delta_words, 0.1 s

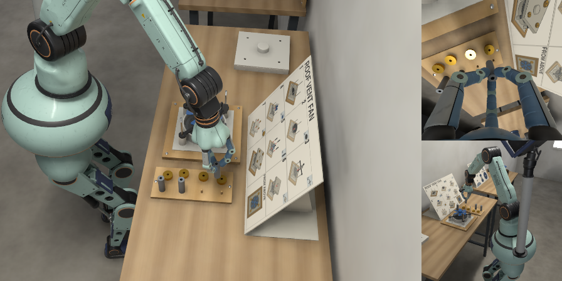R 28 957 724, 16 98 -12, 59 -19 -78, 12, tips 0 -12 146, 12 7 146, -14 8 146. Base. Camera 1071, 1 77 64, 100 -1 0

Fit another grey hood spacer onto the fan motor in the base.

R left 25 up 28 away 38 tipaway 1 ccw 4 close 12t500510495i487493493m515492492 B500500500
